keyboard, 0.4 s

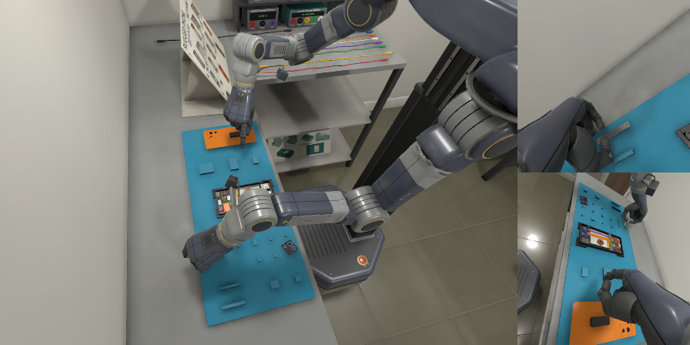R -9 644 620, 5 98 19, -27 19 -94, 0, tips 33 78 94, 28 109 121, 5 40 64, -10 37 59, -22 38 55. L -92 691 232, -1 100 0, 96 1 28, 5, tips 17 -32 106, 18 -61 108, 7 -44 74, -10 -40 66, -21 -39 59. Base. Camera 1518, 4 82 57, 100 -5 0

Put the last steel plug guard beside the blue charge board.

L> a3 f13 w6 e1 x1
